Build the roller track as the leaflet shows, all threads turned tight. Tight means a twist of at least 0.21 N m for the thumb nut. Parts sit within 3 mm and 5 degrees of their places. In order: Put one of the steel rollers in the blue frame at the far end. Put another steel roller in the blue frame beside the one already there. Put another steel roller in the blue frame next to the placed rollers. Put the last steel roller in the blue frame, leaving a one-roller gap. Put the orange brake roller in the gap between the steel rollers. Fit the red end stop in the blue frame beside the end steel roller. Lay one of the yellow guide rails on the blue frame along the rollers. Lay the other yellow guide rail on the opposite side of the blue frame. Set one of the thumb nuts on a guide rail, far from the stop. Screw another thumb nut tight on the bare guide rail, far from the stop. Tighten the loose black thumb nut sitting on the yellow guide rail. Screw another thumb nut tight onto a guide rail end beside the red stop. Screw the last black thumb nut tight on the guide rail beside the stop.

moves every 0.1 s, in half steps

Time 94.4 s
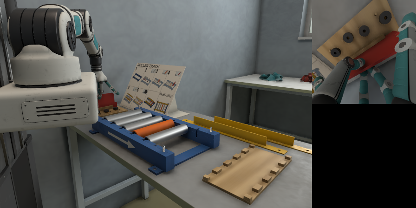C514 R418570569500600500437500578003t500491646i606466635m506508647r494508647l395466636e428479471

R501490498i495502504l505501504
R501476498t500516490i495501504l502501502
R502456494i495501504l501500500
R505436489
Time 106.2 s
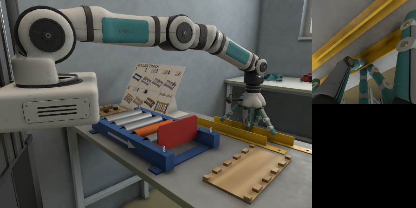C514 R599584478500600500576500565001t500491646i609464633m506506648r494506647l389464631e515491429

Ri494502505m485481482r514483484l506502505
R498494496i494502505l506502505
Ri494502505l506502505
R498484496t500522484l506502504
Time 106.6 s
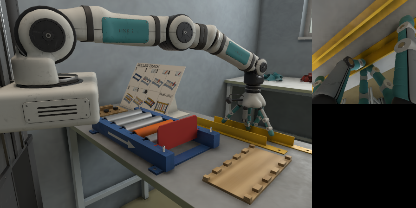C514 R599584477500600500576500565000t500492645i602466638m506506647r494506646l396466637e515490429

R497468498r514482485l506502504
R497448498l507502504
R497430498l507502504
R498422496
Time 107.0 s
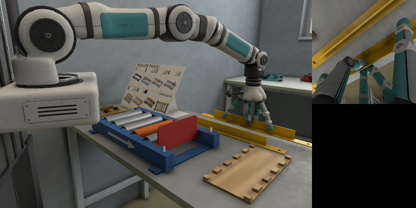C514 R599575478500600500576500565000t500492645i600467640m506506647r494506646l404469642e514482428

R498424496m485482484l506502503
R488434490500502500500
R471444482
R450456471
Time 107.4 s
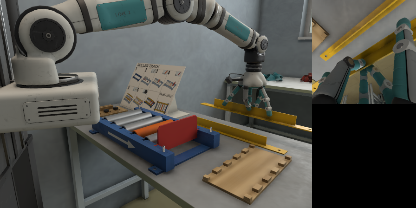C514 R596562476500600500576500564000t500492645i600467640m506506647r494506647l409471644e511468427

R434468465
R421478464502500501500
R409484468
R395486471500500500500
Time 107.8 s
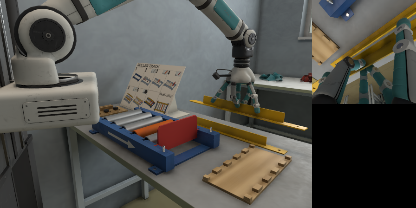C514 R580558469501600501576499564000t500493645i600467640m506507647r494506647l410471644e502446423

R389490481
R386492493
R387496506
R388498519
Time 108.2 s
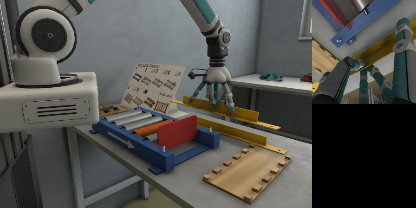C514 R556557468501600501577498564000t500493645i600467640m506507647r494506647l410471644e489431421

R392500531502500501500
R396500540
R399500550
R404502557
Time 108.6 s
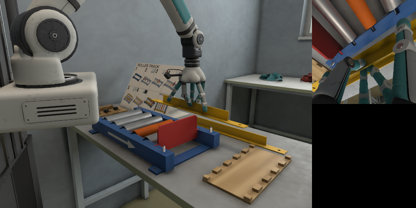C514 R534558477501600501577498564000t500493645i600467640m506507647r494506647l410471644e479426424

R415504559
R425504554
R445504541
R464502527
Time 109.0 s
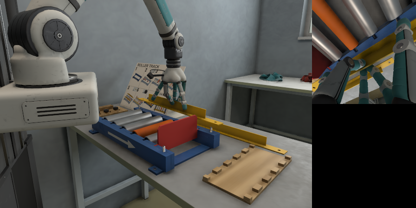C514 R518559489501600501577498564000t500493645i600467640m506507647r494506647l410471644e473426430

R483500513
hold
R498496499
R499496497501500498500t500522484r515482484l501500501
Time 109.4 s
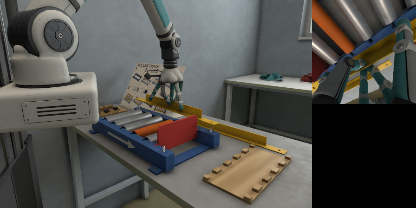C514 R516560491501600501577498564000t500493645i600467640m506507647r494506647l410471644e472426431

hold
hold
hold
hold
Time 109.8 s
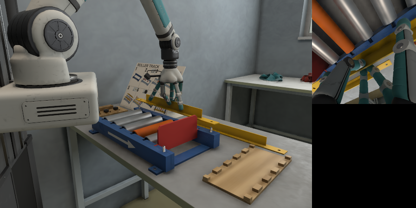C514 R516560491502600501577498564000t500493645i600467640m506507647r494506647l410471645e472426431

hold
R501496498
hold
hold
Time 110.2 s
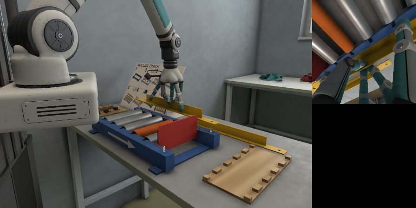C514 R517560491502600501576498564000t500493645i600467640m506507647r494506647l410471645e472426431

hold
R494502494499500502500
R491508492496498502500
R491512492
R494510494
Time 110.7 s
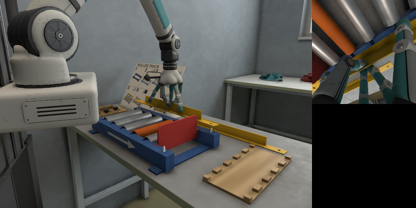C514 R516562491501600500576500565000t500493645i600467640m506507647r494507647l410471645e473427432

R496506495
hold
hold
hold
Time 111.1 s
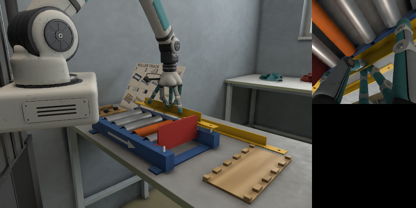C514 R515563490501600500576500565000t500493645i600467640m506507647r495507647l410471645e473427432

hold
R500498500498498499500
R500500500
R498504499
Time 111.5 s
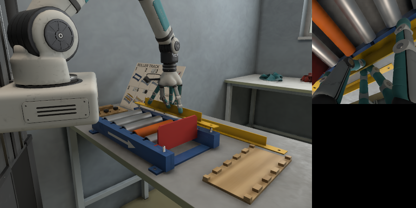C514 R515564491501600499575500566000t500493645i600467640m506507647r495507647l410471645e473428433

R498506496m485483485r515481483l500500499
R498508496
R499508497
R499508497
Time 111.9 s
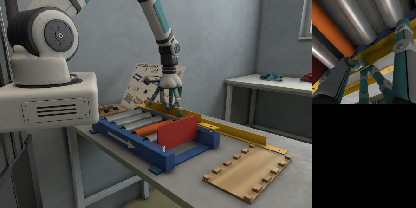C514 R515566490501600499575500566000t500493645i600467640m506507648r495507647l411471645e474429434

R499506497
R497506498
R498506499
R499506497
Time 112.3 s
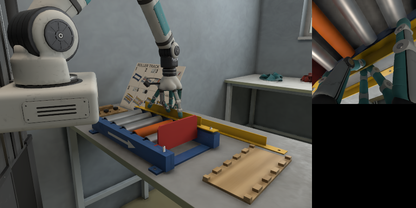C514 R515568491501600499575500566000t500493645i600467640m506507648r495507647l411471645e474430435

R499504497
hold
hold
R498500499t500517488m488487489r512485488
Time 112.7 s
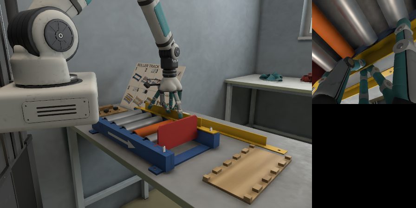C514 R515569490501600499575500566000t500493645i600467640m506507648r495507647l411471645e475431435

Rt500506497m496495497r504495497
R499498497t500499500m500501500r500501500
R499494497m500501500
R499476497t500500499m500501499r500501499
